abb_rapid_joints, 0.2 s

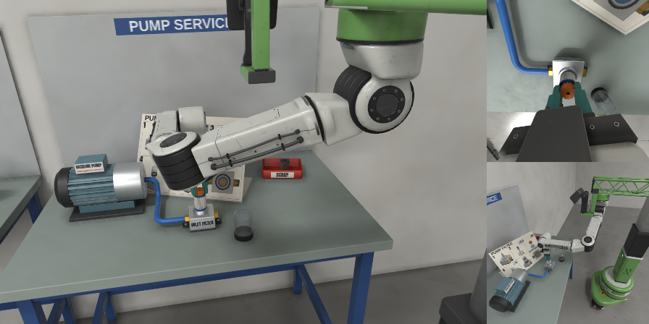R joints -88 72 91 87 -72 -88 -14, 711 321 977, 0 0 -100, 24 -97 0, 26. Torso joints 540. Base. Camera -266 331 1508, 90 -14 -42, -16 -99 -3
MoveAbsJ [-87.6,71.7,91.1,87.0,-71.9,-88.1,-13.5], vmax, fine, tool0;
g_MoveTo 26.0;
Set_torso [539.8];
Set_base [0.0,0.0,0.0];

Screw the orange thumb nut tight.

MoveAbsJ [-87.3,73.5,93.4,86.7,-73.8,-86.0,13.4], vmax, fine, tool0;
g_MoveTo 0.4;
Set_torso [541.2];
